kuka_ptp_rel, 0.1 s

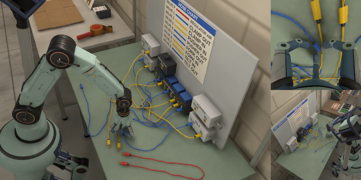R joints -1 19 117 -2 37 -135, 391 5 9, -5 -2 -100, -74 67 3, 36, tips 0 -26 133, 22 13 133, -22 13 132. Torso joints 221. Base. Camera 447 -811 1105, 1 72 -70, 100 -2 0

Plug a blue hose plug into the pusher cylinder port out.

PTP_REL {A1 -0.03, A2 0.36, A3 0.00, A4 -0.03, A5 -0.36, A6 0.06}
GRIP(36.4)
